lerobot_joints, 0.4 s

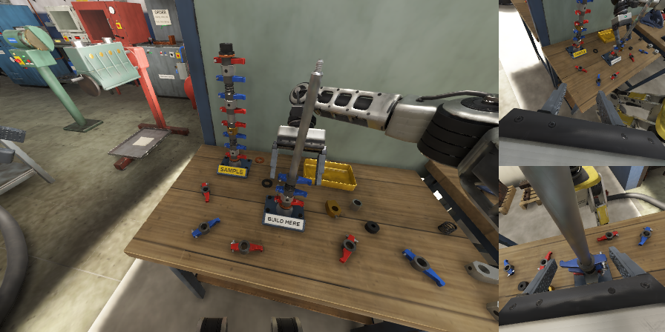R joints 91 22 -99 62 -44 113 -122, 409 -112 157, -75 15 -64, 20 98 0, 97. L joints 58 115 -46 112 149 -68 122, 337 372 304, 44 -63 -64, -82 -57 0, 56. Torso joints 307. Base. Head 0 42. Camera 124 0 448, 75 0 -66, 0 -100 0
{"right_j1.pos": 91.4, "right_j2.pos": 21.5, "right_j3.pos": -99.2, "right_j4.pos": 62.2, "right_j5.pos": -44.0, "right_j6.pos": 112.9, "right_j7.pos": -122.1, "right_grip.pos": 88, "left_j1.pos": 57.6, "left_j2.pos": 115.3, "left_j3.pos": -46.3, "left_j4.pos": 111.7, "left_j5.pos": 148.6, "left_j6.pos": -67.9, "left_j7.pos": 121.9, "left_grip.pos": 51, "t1.pos": 307.4, "forward.pos": 0.0, "left.pos": 0.0, "turn_left.pos": 0.0, "pan.pos": 0.0, "tilt.pos": 41.6}

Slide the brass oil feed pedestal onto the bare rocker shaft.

{"right_j1.pos": 94.1, "right_j2.pos": 20.8, "right_j3.pos": -100.0, "right_j4.pos": 60.6, "right_j5.pos": -44.5, "right_j6.pos": 113.4, "right_j7.pos": -123.0, "right_grip.pos": 88, "left_j1.pos": 57.6, "left_j2.pos": 115.4, "left_j3.pos": -46.5, "left_j4.pos": 111.7, "left_j5.pos": 148.6, "left_j6.pos": -67.8, "left_j7.pos": 121.7, "left_grip.pos": 51, "t1.pos": 308.4, "forward.pos": 0.0, "left.pos": 0.0, "turn_left.pos": 0.0, "pan.pos": 0.0, "tilt.pos": 41.5}
